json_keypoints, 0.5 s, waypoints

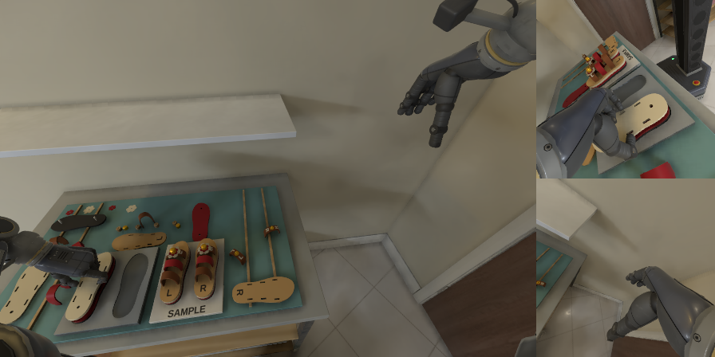R 483 -255 481, 0 0 -100, 100 0 0, 96, tips 15 -12 123, 21 106 124, 4 106 125, -13 107 122, -28 104 102. L 316 512 58, -9 0 -100, -15 99 1, 33, tips 15 -14 111, 15 -79 110, 6 -45 63, -10 -42 56, -22 -41 51. Base. Camera 116 5 668, 73 4 -68, 5 -100 0
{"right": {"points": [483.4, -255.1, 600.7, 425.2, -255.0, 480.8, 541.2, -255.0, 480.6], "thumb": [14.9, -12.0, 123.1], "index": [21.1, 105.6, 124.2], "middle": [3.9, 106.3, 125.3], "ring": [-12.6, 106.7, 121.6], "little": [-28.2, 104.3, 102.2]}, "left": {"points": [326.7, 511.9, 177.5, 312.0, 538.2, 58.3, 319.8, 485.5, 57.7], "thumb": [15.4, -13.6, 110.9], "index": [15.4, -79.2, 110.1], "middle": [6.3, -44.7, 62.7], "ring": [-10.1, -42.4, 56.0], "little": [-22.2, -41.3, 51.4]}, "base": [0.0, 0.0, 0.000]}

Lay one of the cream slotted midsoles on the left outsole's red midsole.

{"right": {"points": [483.6, -255.0, 600.7, 425.5, -254.9, 480.7, 541.5, -254.9, 480.6]}, "left": {"points": [326.6, 511.9, 172.9, 313.2, 530.6, 53.6, 318.7, 493.0, 53.1], "thumb": [15.2, -24.4, 108.8], "index": [16.6, -69.1, 107.8], "middle": [6.2, -44.7, 62.7], "ring": [-10.3, -42.7, 56.4], "little": [-21.7, -41.3, 52.0]}, "base": [0.0, -0.1, 0.000]}
